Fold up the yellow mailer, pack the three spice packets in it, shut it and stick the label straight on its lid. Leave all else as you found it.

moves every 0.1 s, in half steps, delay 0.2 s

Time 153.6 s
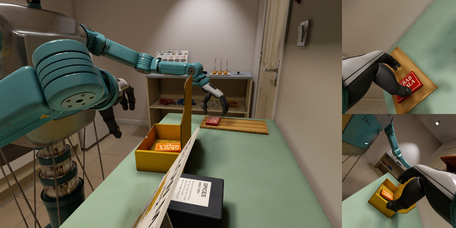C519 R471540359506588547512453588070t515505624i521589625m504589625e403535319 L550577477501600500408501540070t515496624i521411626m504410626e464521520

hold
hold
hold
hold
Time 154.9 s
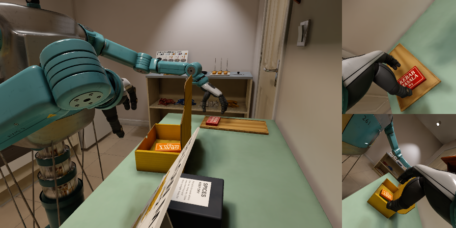C519 R471540359506588547511453588070t515505624i521589625m504589625e405535318 L550577481501600500408501538074t515498624i521409626m504409626e462521521

L500560500
L502550500
L500530500
L500512500
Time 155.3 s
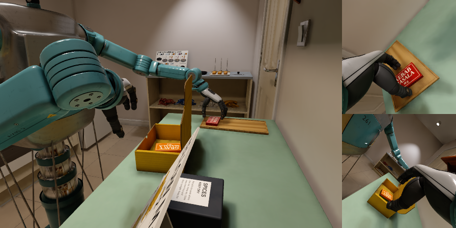C519 R471540359506588546511453588070t515505624i521589625m504589625e405535318 L550585481500600500408501538074t515498624i521409626m504409626e462524518

hold
hold
Lt500497500i500502500m500503500
Lt500495500i500504500m500505500
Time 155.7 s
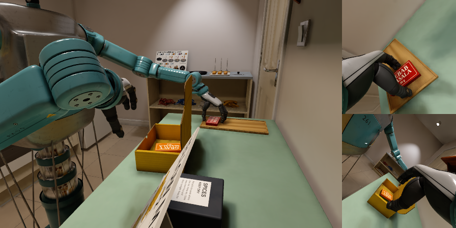C519 R471540359506588546511453588070t515505624i521589625m504589625e405535318 L550588481500600500408500538075t515498624i521409626m504409626e462525516

Lt500494500
Li500504500m500505500
Lt500494501i500504500m500505500
Lt500494501i500504500m500505500
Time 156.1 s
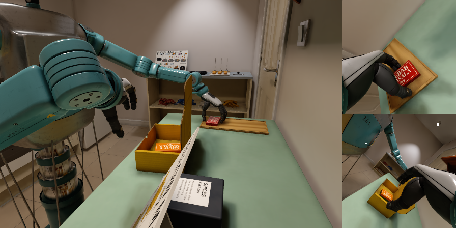C519 R471540359506588547511453588070t515505624i521589625m504589625e405535318 L550588481500600500408500538070t515497624i521413626m504413626e462525516

Lt500494500i500504500m500505500
Lt500495500i500504500m500505500
Li500505500m500506500
Lt500494500i500505500m500506500
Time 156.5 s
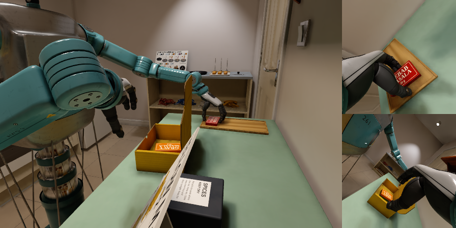C519 R471540359506588547511453588070t515505624i521589625m504589625e405535318 L550588481500600500408500538063t515496624i521418626m504419626e462525516

Lt500495500i500505500m500506500
Lt501500500i500506500m500501500
Lt500499500i500501500m500501499
Lt501489500i500505499m500504499
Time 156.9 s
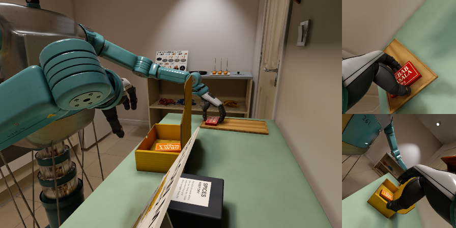C519 R471540359506588547511453588070t515505624i521589625m504589625e405535318 L550589481501600500408501538053t515492624i521423626m504424626e462525516

Lt501479498i500510498m500507498
Lt501473497i499515497m500509498
hold
Lt501474496i499516497m500510498
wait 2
L494470499500504500500
L481442496500512500500
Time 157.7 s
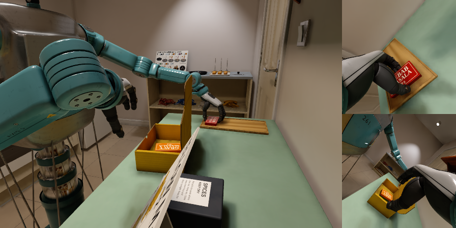C519 R471540359506588547511453588070t515505624i521589625m504589625e405535318 L550589481500600500408501538050t515490625i521425625m504425625e462525516

L448436489500532500500
L412448483500554500500
L395454478500564500500
L390456477498568502500e465474563
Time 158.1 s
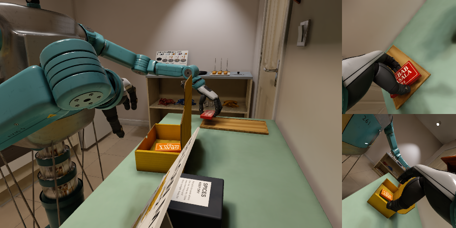C519 R471540359506588547511453588070t515505624i521589625m504589625e405535318 L542579480501600500415501553050t515489625i520425625m504425626e459523524

L388456476498570502500
L391456471498568502500
L401466450498560502500
L416478426498552502500
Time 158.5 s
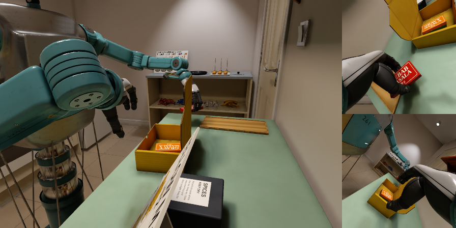C519 R471540359506588547511453588070t515505624i521589625m504589625e405535318 L519569475502600500450501587050t515489625i520425625m504425626e451518538

L432490398500542502500
L442496380500534502500
L447498372498530502500
L449498372498528502500
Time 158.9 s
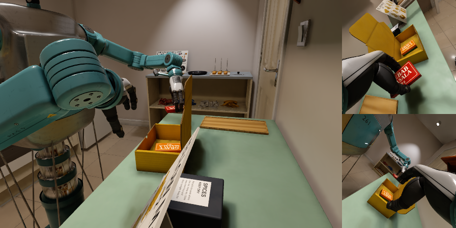C519 R471540359506588546511453588070t515505624i521589625m504589625e405535318 L502565458501600500483500599050t515489625i520425625m504425626e452519537

L457492372500522500500e544514414
L465486372500514500500e541506409
L472480375
L476478384
